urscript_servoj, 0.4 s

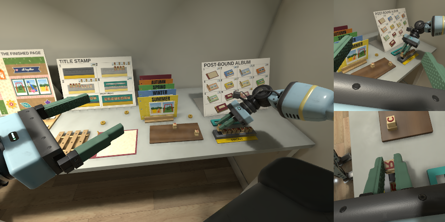R joints 101 84 -94 85 -42 62 -88, 464 -463 877, 23 66 -71, 94 -34 -1, 16. L joints 65 15 -25 137 -122 67 1, 419 -11 1161, 38 -92 -7, -92 -37 -9, 110. Torso joints 412. Base. Camera 187 -39 1329, 68 -35 -64, -46 -89 0
servoj([1.7664, 1.4625, -1.6451, 1.4907, -0.7331, 1.0798, -1.5435]) # right
rq_move(218) # right
servoj([1.1352, 0.2667, -0.4301, 2.3990, -2.1325, 1.1625, 0.0204]) # left
rq_move(0) # left
set_torso([0.412])
set_base([0.000, 0.000, 0.0000])

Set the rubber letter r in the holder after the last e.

servoj([1.7589, 1.4779, -1.6451, 1.4896, -0.7384, 1.0749, -1.5472]) # right
rq_move(234) # right
